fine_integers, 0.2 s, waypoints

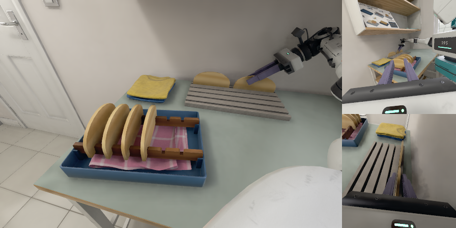R 403 -686 65, 59 47 -66, 62 -78 0, 23. L 492 178 179, -13 -99 -1, -99 13 0, 35. Base. Head -37 38. Camera 139 -52 334, 63 -47 -61, -60 -80 0
40328,-68638,6474,-24848,-8706,-11325,2349,49227,17760,17928,11179,-12721,11067,3473,0,0,0,-6438,6618

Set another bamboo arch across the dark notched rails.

40338,-68655,6517,-24801,-8789,-11345,49,49218,17695,17875,11113,-12752,11145,3473,1,0,-7,-6438,6616
